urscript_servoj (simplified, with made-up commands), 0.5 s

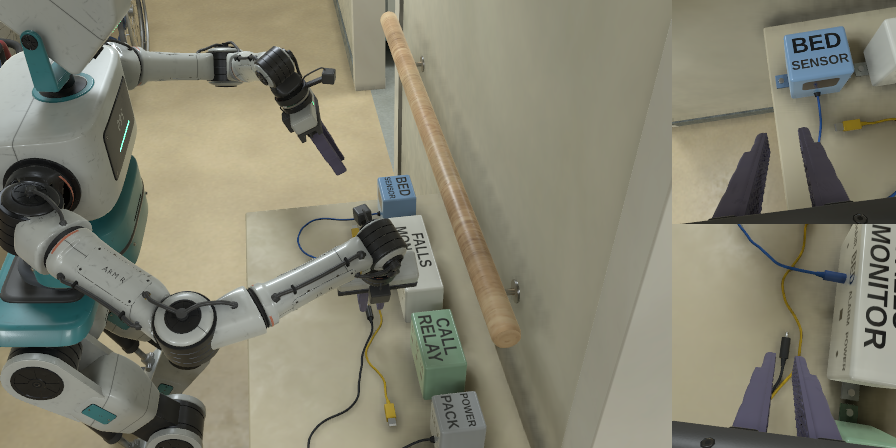R joints 72 39 -65 69 96 -87 -68, 561 -203 67, -3 43 -90, 100 7 0, 19. L joints 64 35 -56 112 52 -103 62, 527 160 119, 43 1 -90, 4 -100 1, 32. Torso joints 273. Base. Camera 487 -1132 1026, 2 77 -64, 100 -6 -4
right: servoj([1.2618, 0.6886, -1.1395, 1.2032, 1.6757, -1.5270, -1.1827])
right: rq_move(217)
left: servoj([1.1190, 0.6065, -0.9701, 1.9505, 0.8991, -1.8043, 1.0770])
left: rq_move(191)
set_torso([0.273])
set_base([0.000, 0.000, 0.0000])

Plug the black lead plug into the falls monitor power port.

right: servoj([1.2622, 0.6883, -1.1400, 1.2036, 1.6749, -1.5272, -1.1818])
left: servoj([1.1183, 0.6315, -0.9558, 1.9528, 0.9185, -1.8124, 1.0587])
